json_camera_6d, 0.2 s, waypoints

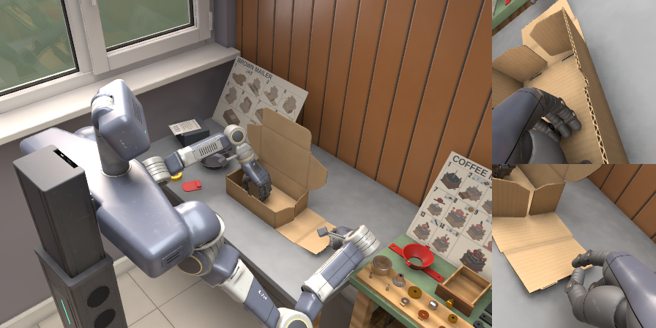R 272 273 1498, -20 71 68, 20 -64 74, 0, tips 33 78 95, 31 112 120, 5 40 64, -10 38 59, -22 38 55. L 25 112 1745, -10 74 66, -81 -45 37, 36, tips 15 -22 125, 21 -73 125, 4 -72 125, -13 -72 122, -28 -75 109. Base. Camera 1175, 1 -79 -61
{"right": {"position": [0.272, 0.273, 1.498], "rotation": [-0.957, -0.288, 0.012, 0.203, -0.645, 0.737], "gripper": 0.000, "thumb": [0.033, 0.078, 0.095], "index": [0.031, 0.112, 0.120], "middle": [0.005, 0.040, 0.064], "ring": [-0.010, 0.038, 0.059], "little": [-0.022, 0.038, 0.055]}, "left": {"position": [0.025, 0.112, 1.745], "rotation": [-0.573, 0.500, -0.650, -0.813, -0.447, 0.373], "gripper": 0.036, "thumb": [0.015, -0.022, 0.125], "index": [0.021, -0.073, 0.125], "middle": [0.004, -0.072, 0.125], "ring": [-0.013, -0.072, 0.122], "little": [-0.028, -0.075, 0.109]}, "base": [0.000, 0.000, 0.000]}

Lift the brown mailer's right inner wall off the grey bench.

{"right": {"position": [0.279, 0.294, 1.506], "rotation": [-0.958, -0.286, 0.014, 0.203, -0.642, 0.739], "gripper": 0.000, "thumb": [0.033, 0.079, 0.094], "index": [0.029, 0.110, 0.121], "middle": [0.005, 0.040, 0.064], "ring": [-0.010, 0.038, 0.059], "little": [-0.022, 0.038, 0.055]}, "left": {"position": [0.024, 0.120, 1.751], "rotation": [-0.571, 0.499, -0.651, -0.812, -0.461, 0.359], "gripper": 0.041, "thumb": [0.015, -0.021, 0.124], "index": [0.021, -0.085, 0.126], "middle": [0.004, -0.072, 0.125], "ring": [-0.013, -0.072, 0.122], "little": [-0.028, -0.075, 0.109]}, "base": [0.000, 0.000, 0.000]}
